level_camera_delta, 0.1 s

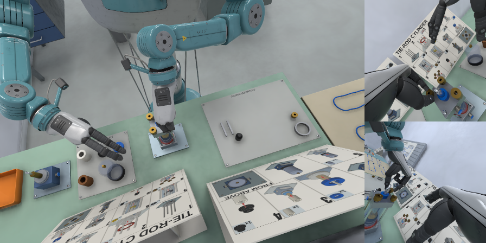R -236 465 169, 46 88 -11, 71 -44 -55, 96, tips 15 -12 123, 21 106 124, 4 106 125. L -90 497 233, 0 100 0, -11 0 99, 6, tips 16 -32 124, 15 -60 126, 7 -45 63. Base. Camera 669, -9 90 43, 99 10 0

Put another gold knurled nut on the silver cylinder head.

R500500500t500500500i500500500m500500500 L500505499500500500494t501486495i502514495m500500500 B500500500
